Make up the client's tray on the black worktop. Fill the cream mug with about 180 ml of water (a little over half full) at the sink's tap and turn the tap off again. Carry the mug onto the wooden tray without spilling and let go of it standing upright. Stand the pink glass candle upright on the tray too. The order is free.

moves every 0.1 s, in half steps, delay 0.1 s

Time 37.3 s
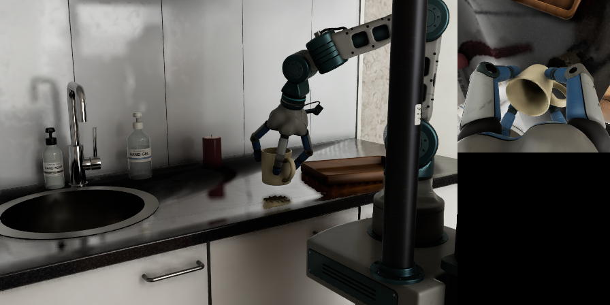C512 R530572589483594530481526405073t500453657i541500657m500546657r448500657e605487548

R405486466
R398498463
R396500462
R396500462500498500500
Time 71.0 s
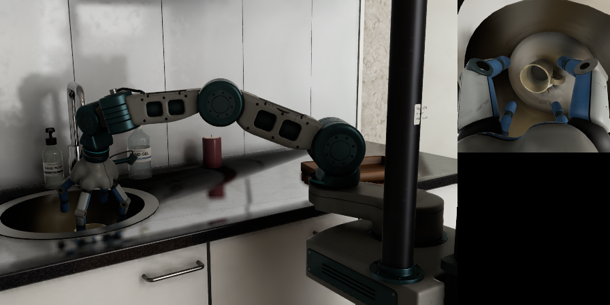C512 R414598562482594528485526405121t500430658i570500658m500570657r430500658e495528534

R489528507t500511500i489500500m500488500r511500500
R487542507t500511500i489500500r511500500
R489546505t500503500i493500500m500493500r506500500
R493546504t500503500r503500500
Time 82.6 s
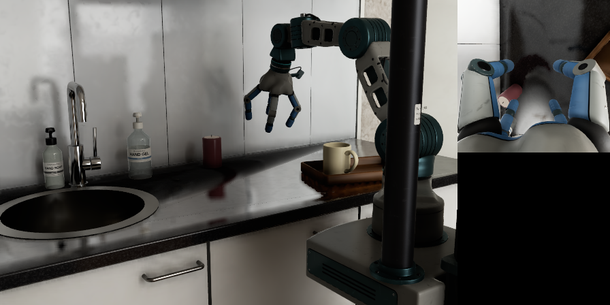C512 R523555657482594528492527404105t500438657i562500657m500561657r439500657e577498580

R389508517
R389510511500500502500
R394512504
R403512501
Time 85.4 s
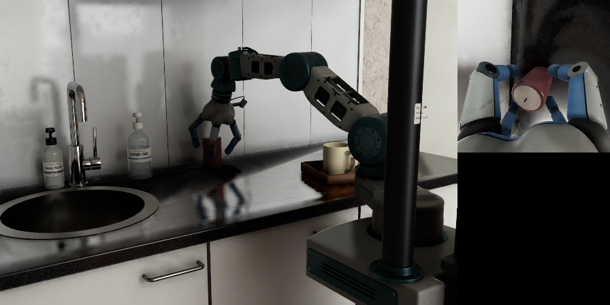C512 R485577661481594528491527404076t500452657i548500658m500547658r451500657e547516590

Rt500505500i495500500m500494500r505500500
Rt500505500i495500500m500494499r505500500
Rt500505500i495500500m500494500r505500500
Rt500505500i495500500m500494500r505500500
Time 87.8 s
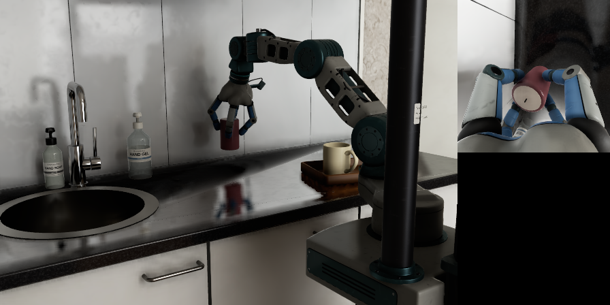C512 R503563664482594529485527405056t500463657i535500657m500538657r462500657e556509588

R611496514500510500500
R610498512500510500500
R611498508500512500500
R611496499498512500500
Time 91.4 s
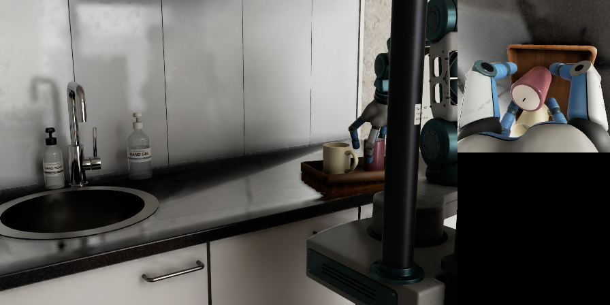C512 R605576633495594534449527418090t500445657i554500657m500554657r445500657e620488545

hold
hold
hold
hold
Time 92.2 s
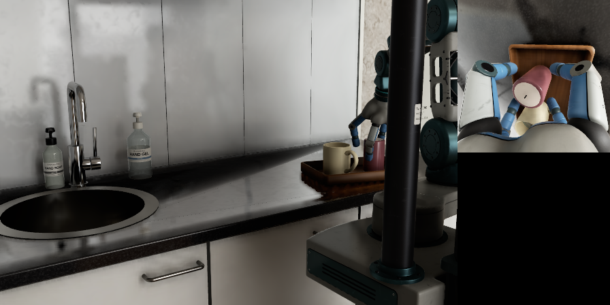C512 R605573633495594534449527418089t500446657i554500657m500554657r445500657e620488544

R500420490
R498414484
R497416478e509498471
R497432478e511500477
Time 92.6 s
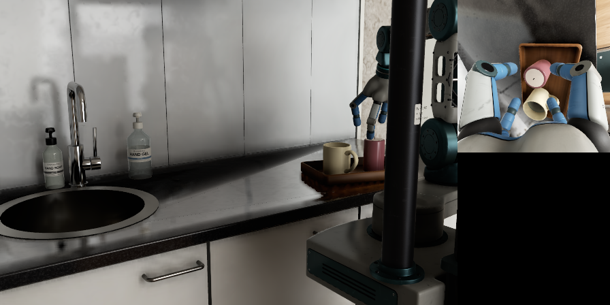C512 R605556630495594534449527418089t500446657i554500657m500554657r445500657e620487538

R498452482
R496474493
hold
R500500500
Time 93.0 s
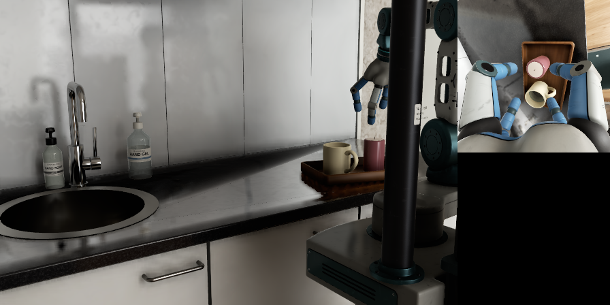C512 R604547627495594534449527418089t500446657i554500657m500554657r445500657e622487534

hold
hold
hold
hold
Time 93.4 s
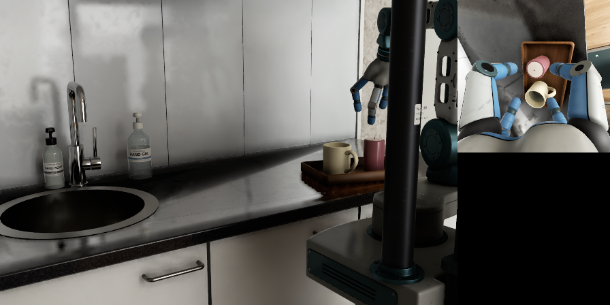C512 R604547627495594534449527418089t500446657i554500657m500554657r445500657e622487534

R500502498
hold
hold
hold
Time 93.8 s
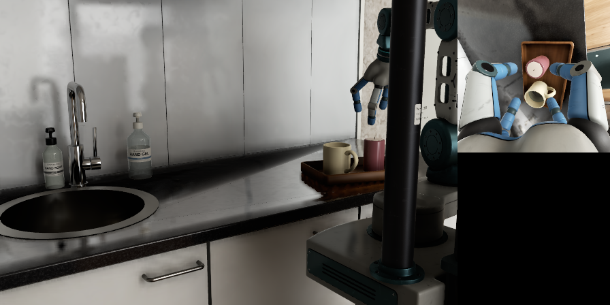C512 R604548627495594534449527418089t500446657i554500657m500554657r445500657e622487534

hold
hold
hold
hold
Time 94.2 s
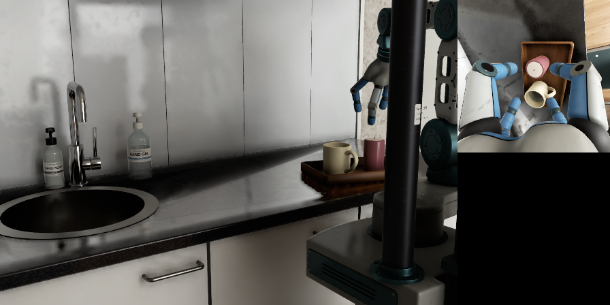C512 R604548627495594534449527418089t500446657i554500657m500554657r445500657e622487534

hold
hold
hold
hold
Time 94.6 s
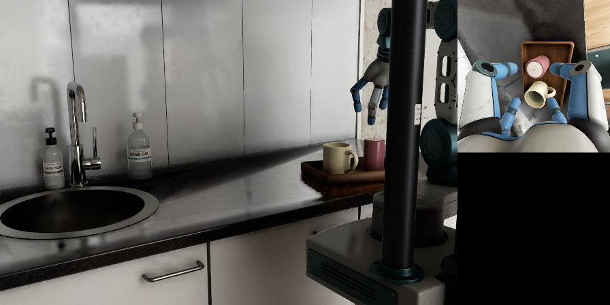C512 R604548627495594534449527418089t500446657i554500657m500554657r445500657e622487534

hold
hold
hold
hold
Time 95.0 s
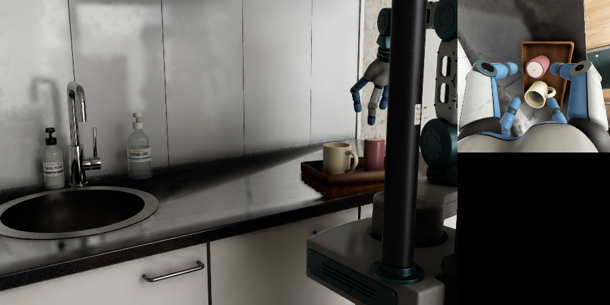C512 R604548627495594534449527418089t500446657i554500657m500554657r445500657e622487534

done
